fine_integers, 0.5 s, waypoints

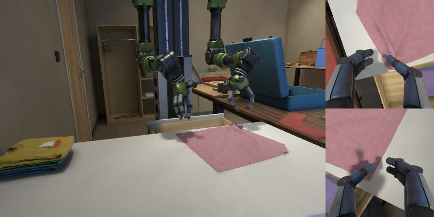R 452 -165 909, 45 -4 -89, 53 -80 30, 28, tips 0 -23 145, 12 23 147, -12 22 147. L 455 125 912, 39 -4 -92, -49 -85 -18, 28, tips 0 23 146, 12 -22 147, -12 -22 147. Base. Camera 1226 -517 1149, -92 30 -24, 32 95 -4
45169,-16531,90926,27467,9107,6325,2832,0,-2309,14547,1151,2256,14689,-1151,2211,14670,45510,12512,91199,-28930,8227,-6028,2818,0,2310,14575,1152,-2240,14659,-1151,-2196,14676,0,0,0

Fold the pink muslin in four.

55316,-15593,90766,25259,13644,5009,2821,0,-2379,14551,1152,2258,14705,-1151,2236,14683,53846,12882,90733,-25714,13883,-5749,2797,0,2289,14572,1151,-2256,14672,-1151,-2185,14682,-9,-6,1
